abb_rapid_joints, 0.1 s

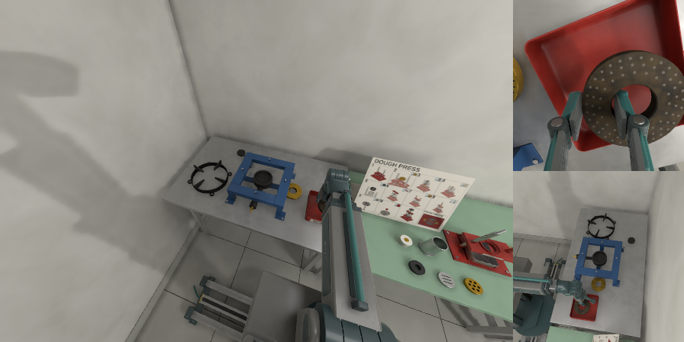R joints -4 86 2 17 -2 -79 -159, 555 26 84, 12 -3 -99, -29 -96 -1, 33. Torso joints 631. Base. Camera 29 195 837, 62 21 -76, 33 -95 0
MoveAbsJ [-3.9,86.4,2.0,16.9,-2.2,-79.5,-158.9], vmax, fine, tool0;
g_MoveTo 33.1;
Set_torso [630.7];
Set_base [0.0,0.0,0.0];

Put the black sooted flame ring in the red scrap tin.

MoveAbsJ [-4.1,83.1,3.5,18.3,-2.6,-76.3,-158.6], vmax, fine, tool0;
g_MoveTo 0.4;
